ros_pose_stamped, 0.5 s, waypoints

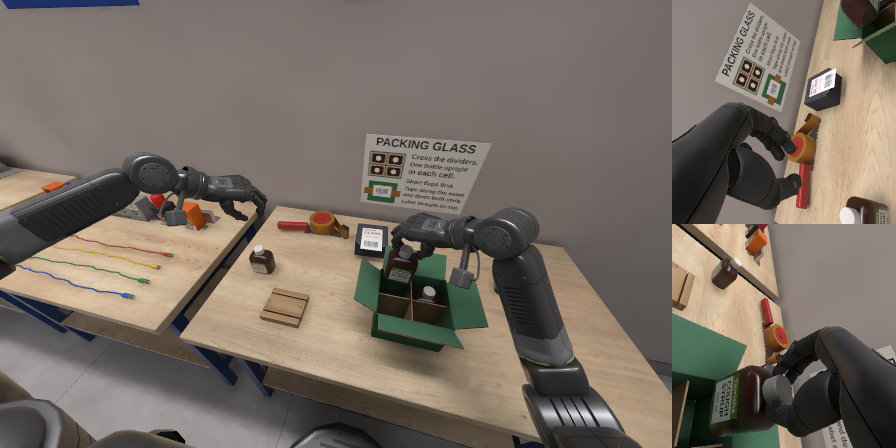R 484 -59 253, 32 11 -94, 37 90 23, 25, tips 15 25 124, 23 65 125, 6 65 125, -10 43 56, -22 41 51. L 472 341 301, 34 1 -94, -58 79 -20, 22, tips 15 -28 124, 23 -65 126, 6 -65 125, -10 -41 66, -21 -40 59. Base. Head 13 40. Camera 76 21 656, 74 18 -64, 23 -97 0
right_pose: {position: {x: 0.4843, y: -0.0590, z: 0.2528}, orientation: {x: 0.208, y: 0.963, z: 0.088, w: 0.148}}
right_gripper: {position: 0.0247}
right_thumb: {thumb_x: 0.0148, thumb_y: 0.0250, thumb_z: 0.1243}
right_index: {index_x: 0.0234, index_y: 0.0645, index_z: 0.1252}
right_middle: {middle_x: 0.0056, middle_y: 0.0650, middle_z: 0.1249}
right_ring: {ring_x: -0.0100, ring_y: 0.0428, ring_z: 0.0560}
right_little: {little_x: -0.0217, little_y: 0.0412, little_z: 0.0508}
left_pose: {position: {x: 0.4719, y: 0.3405, z: 0.3013}, orientation: {x: -0.322, y: 0.931, z: -0.051, w: 0.167}}
left_gripper: {position: 0.0218}
left_thumb: {thumb_x: 0.0148, thumb_y: -0.0284, thumb_z: 0.1244}
left_index: {index_x: 0.0235, index_y: -0.0649, index_z: 0.1257}
left_middle: {middle_x: 0.0063, middle_y: -0.0654, middle_z: 0.1252}
left_ring: {ring_x: -0.0097, ring_y: -0.0406, ring_z: 0.0657}
left_little: {little_x: -0.0210, little_y: -0.0396, little_z: 0.0591}
base: {forward: 0.0000, left: 0.0000, turn_left: 0.000}
head: {pan: 0.233, tilt: 0.697}

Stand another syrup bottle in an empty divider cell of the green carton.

right_pose: {position: {x: 0.4787, y: -0.0561, z: 0.2438}, orientation: {x: 0.203, y: 0.964, z: 0.089, w: 0.145}}
right_gripper: {position: 0.0102}
right_thumb: {thumb_x: 0.0157, thumb_y: 0.0462, thumb_z: 0.1182}
right_index: {index_x: 0.0220, index_y: 0.0539, index_z: 0.1215}
right_middle: {middle_x: 0.0060, middle_y: 0.0544, middle_z: 0.1205}
right_ring: {ring_x: -0.0101, ring_y: 0.0431, ring_z: 0.0559}
right_little: {little_x: -0.0214, little_y: 0.0413, little_z: 0.0507}
left_pose: {position: {x: 0.4715, y: 0.3407, z: 0.3017}, orientation: {x: -0.322, y: 0.931, z: -0.051, w: 0.168}}
left_gripper: {position: 0.0219}
left_thumb: {thumb_x: 0.0149, thumb_y: -0.0283, thumb_z: 0.1244}
left_middle: {middle_x: 0.0053, middle_y: -0.0647, middle_z: 0.1253}
left_ring: {ring_x: -0.0097, ring_y: -0.0406, ring_z: 0.0654}
left_little: {little_x: -0.0208, little_y: -0.0395, little_z: 0.0590}
base: {forward: -0.0008, left: -0.0007, turn_left: 0.000}
head: {pan: 0.232, tilt: 0.696}
